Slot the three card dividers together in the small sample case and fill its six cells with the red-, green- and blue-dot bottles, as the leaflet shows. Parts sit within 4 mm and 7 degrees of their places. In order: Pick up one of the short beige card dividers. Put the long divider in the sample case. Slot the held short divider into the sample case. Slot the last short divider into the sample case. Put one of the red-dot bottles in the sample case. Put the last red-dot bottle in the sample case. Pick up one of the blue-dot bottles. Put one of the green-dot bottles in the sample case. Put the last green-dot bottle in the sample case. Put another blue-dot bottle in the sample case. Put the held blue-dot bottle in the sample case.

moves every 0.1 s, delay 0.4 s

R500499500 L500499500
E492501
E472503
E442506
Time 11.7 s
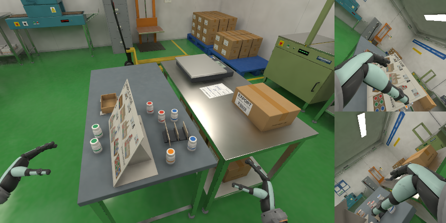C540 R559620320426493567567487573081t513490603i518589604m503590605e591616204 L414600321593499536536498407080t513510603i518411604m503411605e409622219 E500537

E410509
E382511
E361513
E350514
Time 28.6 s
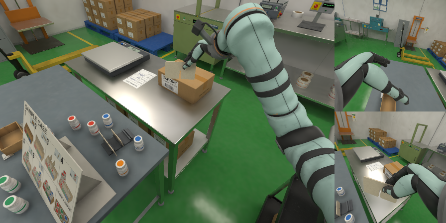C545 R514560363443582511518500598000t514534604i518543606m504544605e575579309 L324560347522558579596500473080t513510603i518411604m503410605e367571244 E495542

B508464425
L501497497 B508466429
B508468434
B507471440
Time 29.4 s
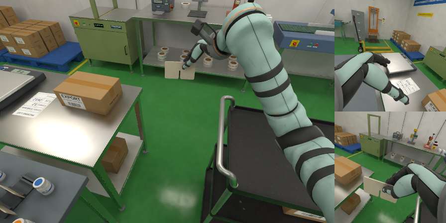C545 R513560362443582511518500598000t514534604i518543606m504544605e574579309 L324560347522558579596500473080t513510603i518411604m503410605e366571245 E495542

B502491481
B501496491
hold
hold
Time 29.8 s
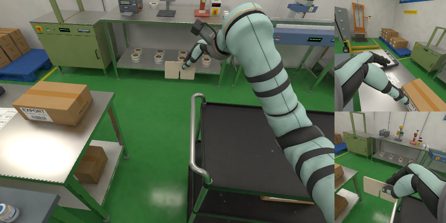C545 R513560362443582511518500598000t514534604i518543606m504544605e576579308 L324560347522558579596500473080t513510603i518411604m503410605e367571247 E495542

hold
hold
hold
hold
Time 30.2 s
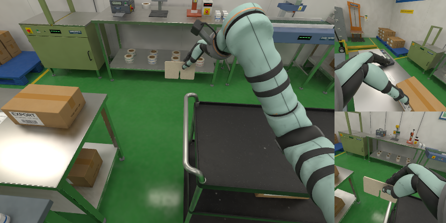C545 R513560362443582511518500598000t514534604i518543606m504544605e577579308 L324560347522558579596500473080t513510603i518411604m503410605e368571249 E495542

Rt503530483i496475486
hold
hold
hold
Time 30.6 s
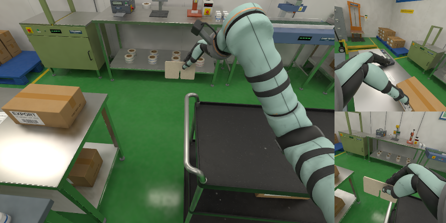C545 R513560363443582511518499598000t514534604i518543606m504544605e578579308 L324560347522558579596500473080t513510603i518411604m503410605e369571249 E495542

E511500
E534500
E567500
E599501
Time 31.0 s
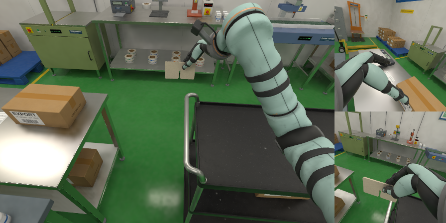C545 R513560363443582511518499598000t514534604i519543606m504544605e578579308 L324560347522558579596500473080t513510603i518411604m503410605e369571249 E495542

E625501
E639502
E641501
E630501
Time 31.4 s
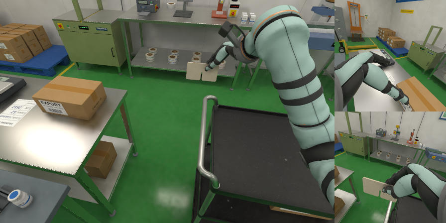C545 R529560360445582517530499595000t514534604i519543606m504544605e587579298 L340560368531558576592500462080t513510603i518411604m503410605e372571265 E502542

E607501
E574501
hold
hold
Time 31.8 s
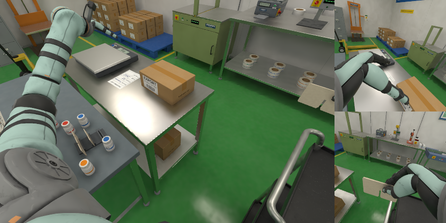C544 R594560323463582544577499564000t514534604i519543606m504544605e609579239 L439560432567558547557500418080t513510603i518411604m503410605e411571328 E535542

hold
hold
hold
hold
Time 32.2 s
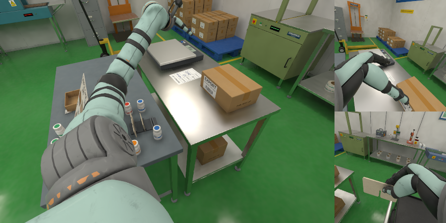C544 R622560280483582555595499531000t514534604i519543606m504544605e605579197 L518560440580558518522500403080t513510603i518411604m503410605e453572354 E557543

hold
L497500505501496498500t500495501i500505501m500505500
L493504513501491497500t500490501i500510501m500511500
L489515520501487496500t500489501i500512501m500512500
L487527524502484495500t500488500i500512500m500512500
L485537522503482495500t500488500i500511500m500512500
